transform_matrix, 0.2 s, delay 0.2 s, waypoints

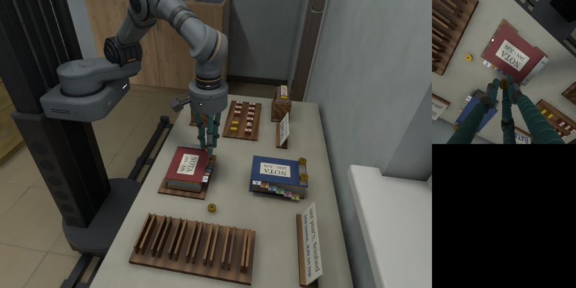R 542 -178 125, 1 0 -100, -98 21 -1, 23. Base. Camera 664 -827 655, -12 77 -62, 99 17 2
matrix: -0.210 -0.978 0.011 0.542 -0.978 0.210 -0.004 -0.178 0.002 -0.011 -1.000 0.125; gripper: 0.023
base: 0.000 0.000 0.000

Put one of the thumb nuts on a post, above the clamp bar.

matrix: -0.049 -0.999 -0.004 0.492 -0.999 0.049 -0.004 -0.142 0.004 0.004 -1.000 0.124; gripper: 0.014
